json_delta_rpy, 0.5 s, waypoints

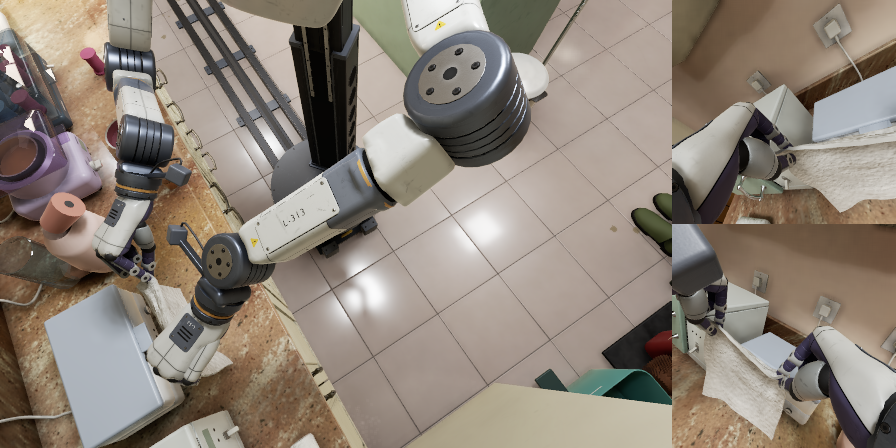R 626 -14 208, 45 30 -84, 89 -28 37, 0, tips 6 42 123, 18 48 125, 6 45 63, -10 43 56, -22 42 51. L 722 107 211, 36 -11 -93, -89 28 -37, 0, tips 15 -37 125, 17 -54 126, 6 -45 63, -10 -43 56, -22 -41 51. Base. Camera 633 346 817, -31 -15 -94, -36 93 -3

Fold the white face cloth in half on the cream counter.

{"right": {"position": {"x": 2.4, "y": -2.3, "z": -33.9}, "rotation": {"roll": -0.4, "pitch": 0.1, "yaw": 0.0}, "thumb": {"thumb_x": 10.2, "thumb_y": 10.5, "thumb_z": -2.9}, "index": {"index_x": 2.6, "index_y": -12.8, "index_z": -5.0}, "middle": {"middle_x": 0.0, "middle_y": 0.0, "middle_z": -0.1}, "ring": {"ring_x": -0.1, "ring_y": 0.2, "ring_z": -0.2}, "little": {"little_x": 0.3, "little_y": 0.0, "little_z": 0.1}}, "left": {"position": {"x": 16.3, "y": -12.3, "z": -21.0}, "rotation": {"roll": 0.1, "pitch": 0.4, "yaw": 0.0}, "thumb": {"thumb_x": 1.0, "thumb_y": -12.4, "thumb_z": -4.4}, "index": {"index_x": 1.4, "index_y": 15.7, "index_z": -5.6}, "middle": {"middle_x": 0.0, "middle_y": 0.0, "middle_z": -0.1}, "ring": {"ring_x": -0.1, "ring_y": -0.3, "ring_z": -0.2}, "little": {"little_x": 0.7, "little_y": 0.8, "little_z": 0.7}}, "base": {"forward": -0.1, "left": 0.0, "turn_left": 0.0}}
